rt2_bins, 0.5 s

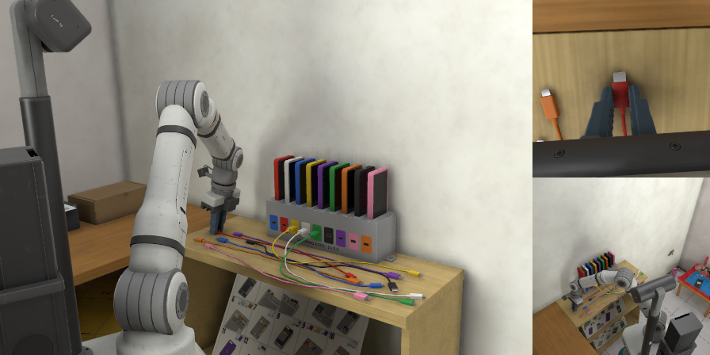R 394 488 14, -10 24 -97, 91 41 0, 15. Camera -184 -921 532, 45 86 -24, 88 -47 -4

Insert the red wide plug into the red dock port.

0 132 116 147 129 128 102 255
